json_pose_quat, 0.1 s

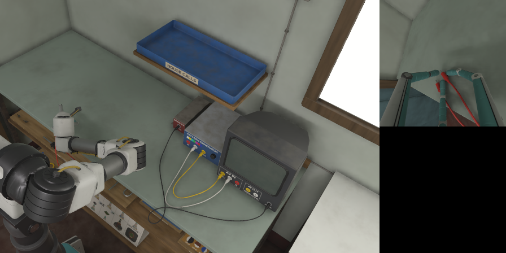R 474 375 19, 43 65 -63, -35 -53 -78, 22, tips 0 -17 200, 15 9 199, -15 9 199. Base. Camera -183 -690 1283, 58 34 -74, 57 -81 8
{"arm": {"position": [0.474, 0.375, 0.019], "rotation": [0.412, -0.864, 0.260, -0.125], "gripper": 0.022, "thumb": [0.000, -0.017, 0.200], "index": [0.015, 0.009, 0.199], "middle": [-0.015, 0.009, 0.199]}, "base": [0.000, 0.000, 0.000]}

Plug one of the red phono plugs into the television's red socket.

{"arm": {"position": [0.475, 0.375, 0.009], "rotation": [0.412, -0.864, 0.260, -0.126], "thumb": [0.000, -0.017, 0.199], "index": [0.015, 0.008, 0.200]}}
